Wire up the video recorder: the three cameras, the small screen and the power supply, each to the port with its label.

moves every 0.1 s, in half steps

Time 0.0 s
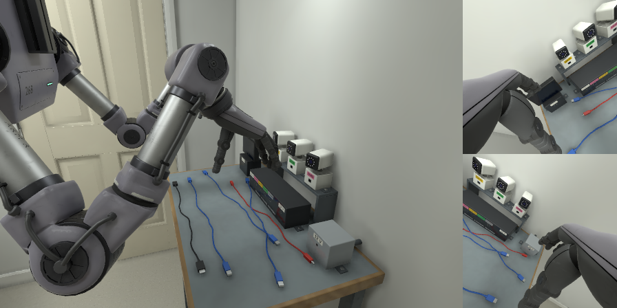C522 R508554372500600500595500531096t515488623i526605624m505606625r484606622l460602603e449562319 L484556498500600500405500469096t515512623i526395624m505394625r484394622l460398603e413564463

hold
B502496496
B509485486
B517471473
B523459461
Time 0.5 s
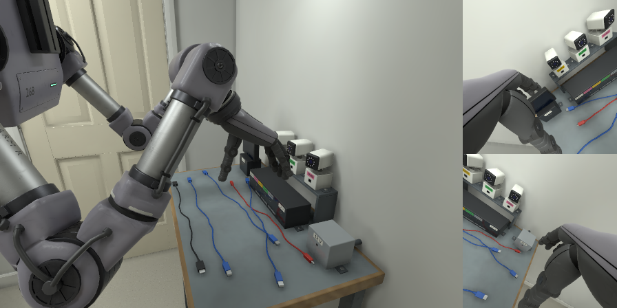C522 R513554359500600500597500526096t515488623i526605624m505606625r484606622l460602603e451563311 L497556486500600500403500474096t515512623i526395624m505394625r484394622l460398603e420564457

B526453455
B527452454
B525456458
B519466468
B511480482
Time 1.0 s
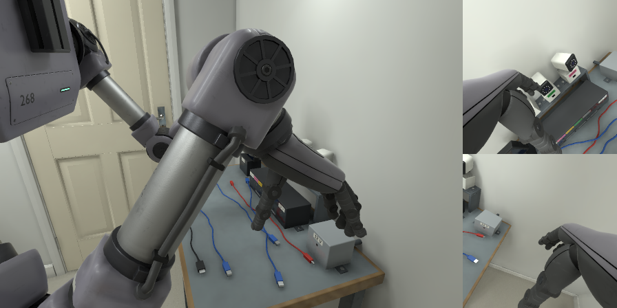C522 R525554322500600500599500512096t515488623i526605624m505606625r484606622l460602603e457562282 L527556450500600500401500488096t515512623i526395624m505394625r484394622l460398603e449564431

hold
hold
hold
hold
hold
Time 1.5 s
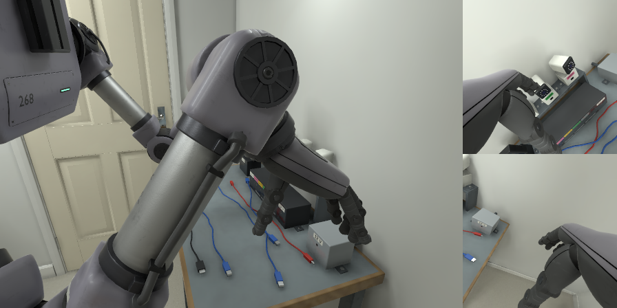C522 R525554321500600500599500511096t515488623i526605624m505606625r484606622l460602603e458562280 L527556449500600500401500489096t515512623i526395624m505394625r484394622l460398603e450564429

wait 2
Lr500501500
Lr502518501l501505503
Lr504548490l507532506
Lr505561461l512559488
Lr503542450l511554461
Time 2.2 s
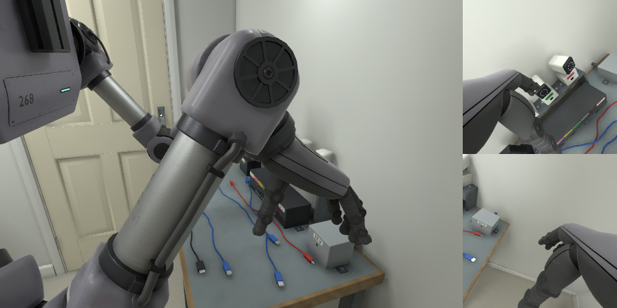C522 R525554321500600500599500511096t515488623i526605624m505606625r484606622l460602603e458562280 L527556449500600500401500489096t515512623i526395624m505394625r488444608l468435608e450564429

Lr501516463l505528452
Lr500502481l500505470
Lr500500492l500500491
L500502502t500499500i500501500m500501500l500500497
L492520513500498500500t500496501i500504501m500505500
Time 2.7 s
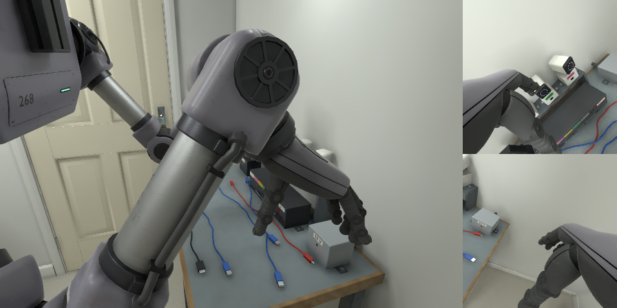C522 R525554321500600500599500511096t515488623i526605624m505606625r484606622l460602603e458562280 L527556449500600500401500489096t515511623i526396625m505394625r489460567l473463560e450564429

L479540527502496500500t500492501i499507501m500508500r500500499
L469562541502494500500t500490501i499509501m500510500
L465574549502494500500t500489500i499510500m500510500
L463578553502494500500t500490500i499510500m500511500
L460580554502494500500t500490500i499510500m500511500
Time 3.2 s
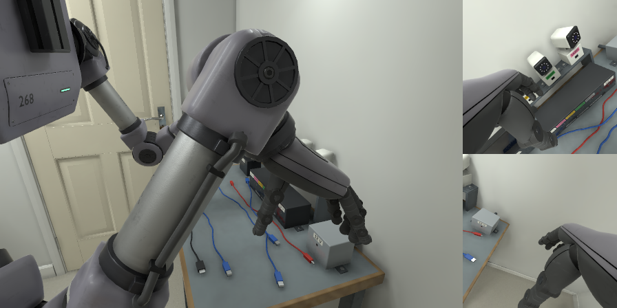C522 R525554321500600500599500511096t515488623i526605624m505606625r484606622l460602603e458562280 L519573461499600502401500484070t515496624i524411626m505411625r489460566l473463559e434571440

L461580552502494498500t500490500i499510500m500511500
L460582554502492498500t500489500i499510500m500511500
L460580554502492500500t500489500i499510500m500511500
L462580554502492500500t500490500i499511500m500511500
L463580553502494500500t500490500i499511500m500511500
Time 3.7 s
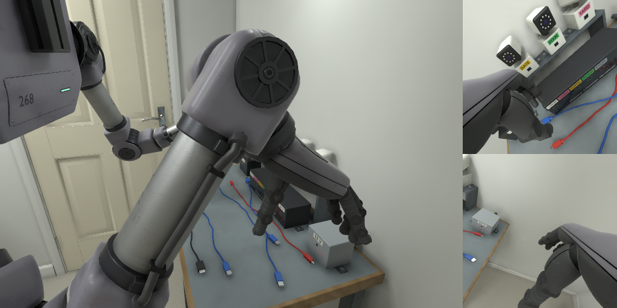C522 R525554321500600500599500511096t515488623i526605624m505606625r484606622l460602603e458562280 L510592473499600503403500478040t515481624i523426626m505427625r489460566l473463559e412572454

L463578551504494499500t500491500i499506500m500505500
L468574545502494498500t500497500i500505500m500504500
L474572536502494500500t500497500
L484556522t500495499i500505499m500504499
L495540507t499500500i500500499m500501500
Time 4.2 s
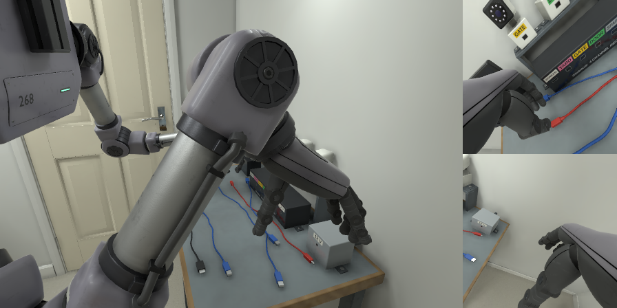C522 R525554321500600500599500511096t515488623i526605624m505606625r484606622l460602603e458562280 L503611484499600505404500473021t515471624i522436625m505435625r489460566l473463559e401571459

L500522502t500499500i500499500
Lt500501500
L500500500
hold
L500502500
L498518500
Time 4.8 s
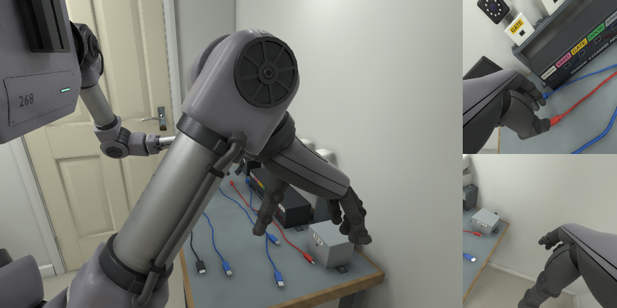C522 R525554321500600500599500511096t515488623i526605624m505606625r484606622l460602603e458562280 L503613484499600505404500473023t515472624i522434626m505435625r489460566l473463559e401571457

L498538500
L498546498
L498540498
L500530500
L500522500i500502500m500502500
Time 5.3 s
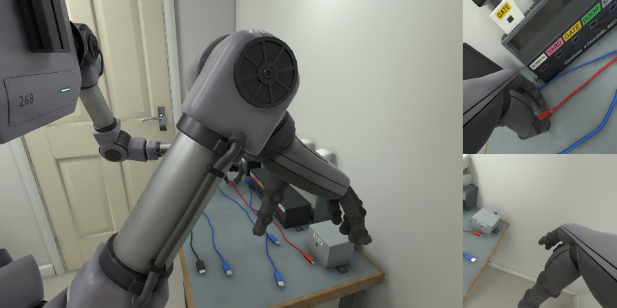C522 R525554321500600500599500511096t515488623i526605624m505606625r484606622l460602603e458562280 L502623484499600505404500473023t515472624i522434626m505435625r489460566l473463559e401573454

L500512500t500496501i499506500m500505500
L500506500m500505500
Lt500495500i499506500m500505500
Lt500494500i499506500m500505500
Lt500493500i499506500m500505500
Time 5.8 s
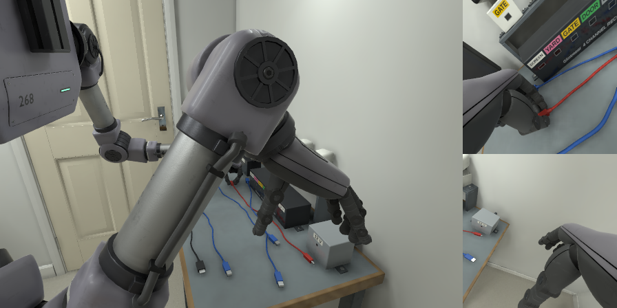C522 R525554321500600500599500511096t515488623i526605624m505606625r484606622l460602603e458562280 L503624484499600505404501473010t515467625i521442626m505442626r489460566l473463559e401573453

Lt500494500i499507500m500506500
Lt501493497i500505498m500503498
Lt502478491i499512494m500509494r500500498l500499498
Lt504465483i499518491m500515491r500500497l500500497
Lt505462480i498521490m500517490r500500497
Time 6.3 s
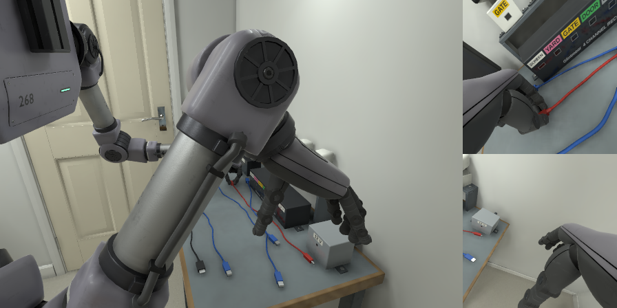C522 R525554321500600500599500511096t515488623i526605624m505606625r484606622l460602603e458562280 L503624484499600505404501473005t514464624i521444626m505444625r489460564l473463557e401573453

Lm500518490r500500497l500500498
Lr500500497l500500498
Lr500500497l500500498
hold
L500496500t506464481r500499497l500499498
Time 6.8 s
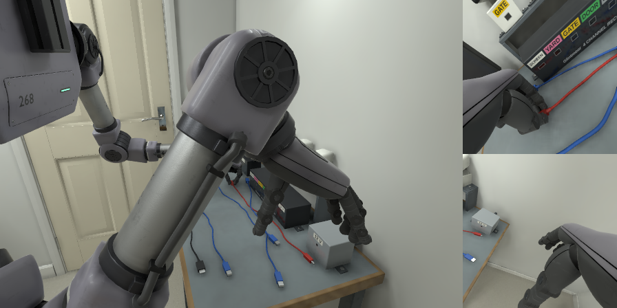C522 R525554321500600500599500511096t515488623i526605624m505606625r484606622l460602603e458562280 L502624484499600505404500473005t514463624i521444626m505444625r489460559l473463554e401573453

L500476500
L501452496500502500500
L505442481500512500500r500499498l500499498
L511448459500524500500
L515464446500534498500
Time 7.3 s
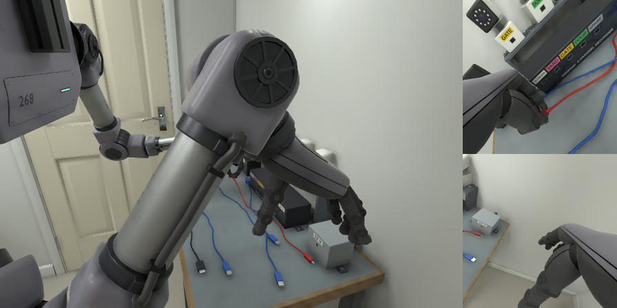C522 R525554321500600500599500511096t515488623i526605624m505606625r484606622l460602603e458562280 L504613478500600506401501484005t514463624i521444626m505444625r488458556l473461552e401572455

L516484440498536498500
L517498436498538500500t507464481i498522490r500499500l500499499
L517500434498540500500
L517500434498540500500
L515500438498538500500
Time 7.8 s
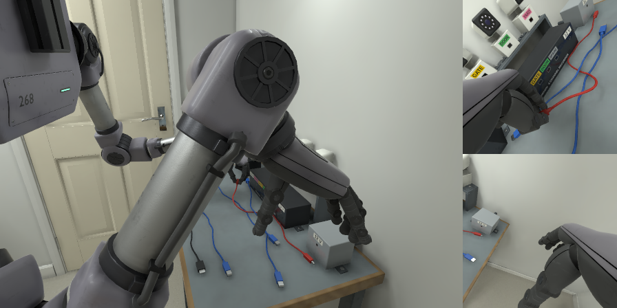C522 R525554321500600500599500511096t515488623i526605624m505606625r484606622l460602603e458562280 L508612462502600505402502519005t515464624i521444626m505444625r488457556l472460551e405575449

L517500436498538500500
L517500438498538500500
L517500436498540500500
L517500438500538498500
L517500438500538498500
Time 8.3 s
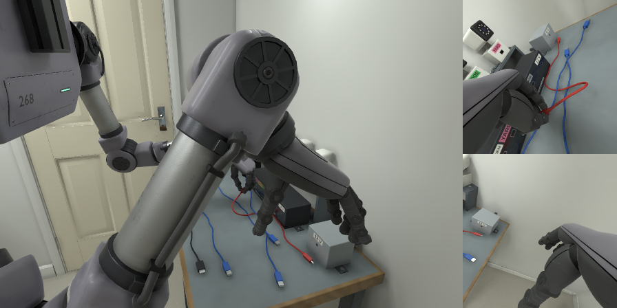C522 R525554321500600500599500511096t515488623i526605624m505606625r484606622l460602603e458562280 L512612445505600503414503551005t515464624i521444626m505444625r488457556l472460550e413577440

L517500436498538500500
L519498436498538500500
L517498436498538500500
L515500438500538500500
L517500436500540500500
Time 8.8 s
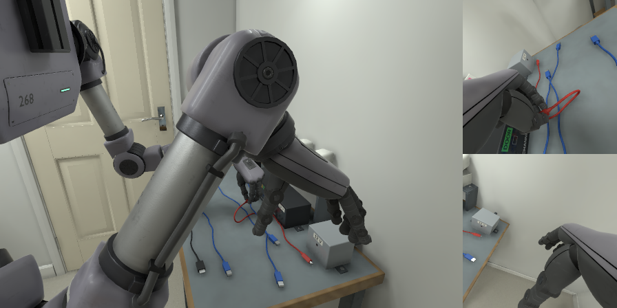C522 R525554321500600500599500511096t515488623i526605624m505606625r484606622l460602603e458562280 L516612429506600501437503577005t515464624i521444626m505444625r488457556l472460550e423577430

L519500436498540500500
L519500436498538500500
L520502441500538500500
L525502445500536500500
L536504466498526500500
